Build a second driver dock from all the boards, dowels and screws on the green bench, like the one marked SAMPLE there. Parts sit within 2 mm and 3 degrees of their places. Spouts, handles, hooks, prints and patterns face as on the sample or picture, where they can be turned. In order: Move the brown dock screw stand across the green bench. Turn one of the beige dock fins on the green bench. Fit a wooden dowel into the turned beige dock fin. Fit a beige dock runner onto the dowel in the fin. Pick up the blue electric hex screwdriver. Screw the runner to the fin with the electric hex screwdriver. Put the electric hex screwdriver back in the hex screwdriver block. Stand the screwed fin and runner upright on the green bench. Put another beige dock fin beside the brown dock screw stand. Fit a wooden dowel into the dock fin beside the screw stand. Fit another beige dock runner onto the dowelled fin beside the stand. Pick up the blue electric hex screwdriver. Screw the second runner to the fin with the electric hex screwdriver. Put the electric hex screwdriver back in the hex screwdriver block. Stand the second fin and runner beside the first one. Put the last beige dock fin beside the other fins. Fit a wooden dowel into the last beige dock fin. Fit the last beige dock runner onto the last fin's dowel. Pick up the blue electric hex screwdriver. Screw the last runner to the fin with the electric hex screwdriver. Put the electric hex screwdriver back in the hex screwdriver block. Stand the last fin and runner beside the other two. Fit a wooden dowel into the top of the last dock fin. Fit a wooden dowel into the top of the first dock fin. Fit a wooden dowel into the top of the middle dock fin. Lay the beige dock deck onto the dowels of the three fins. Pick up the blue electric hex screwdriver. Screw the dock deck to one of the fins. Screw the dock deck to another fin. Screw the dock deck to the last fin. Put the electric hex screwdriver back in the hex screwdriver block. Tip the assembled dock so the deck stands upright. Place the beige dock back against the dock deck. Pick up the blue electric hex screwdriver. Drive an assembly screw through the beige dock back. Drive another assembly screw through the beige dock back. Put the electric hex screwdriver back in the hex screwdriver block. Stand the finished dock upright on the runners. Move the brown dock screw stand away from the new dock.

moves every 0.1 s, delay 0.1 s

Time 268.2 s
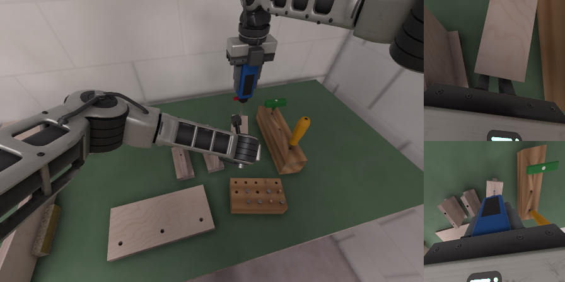C550 R522576366501600500598499521042e564516308 L520626346506582557599500490017e452551306 E500550

R500497500500495501500
R500494499500494501500
R504489498
R511487497
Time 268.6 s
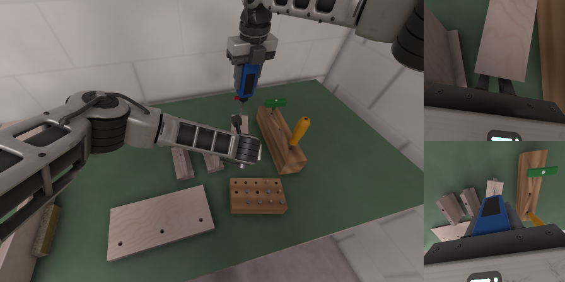C550 R523574366500600500596500527042e565516307 L520626346506582557600500490017e452551306 E500550

R526492494500502500500
R538499491500504500500 L500500500
R548505490500505500500
R551509489500506500500
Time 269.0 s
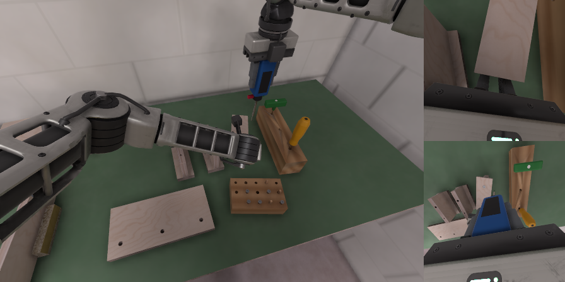C550 R538573363500600501597500523042e579514303 L520627346506582557599500490017e452551306 E500550

R551510488499506500500
R547509488499506500500
R535507491500504500500
R522504495500503499500
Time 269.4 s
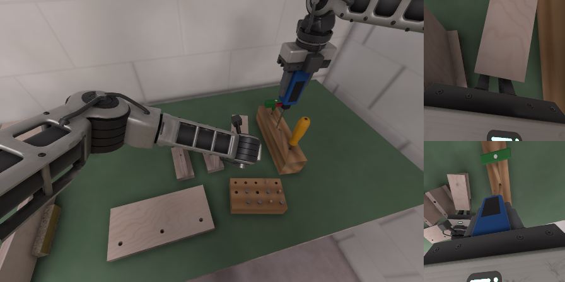C550 R557577358499600500599501515042e594516296 L520627346506582557600500490017e452551306 E500550

R510501498
R503500499
hold
hold
R500500503
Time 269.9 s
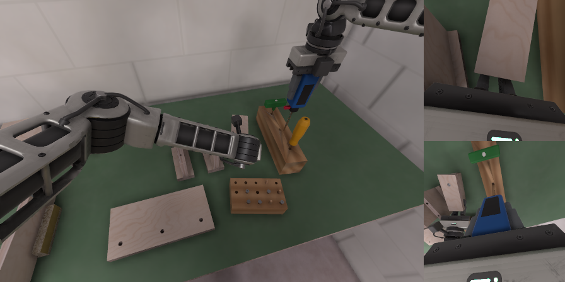C550 R559578358500600500599500513042e595516295 L520627346506582557599500490017e452551306 E500550

R499503507
R498506510500500501500
R498508511
R499509508
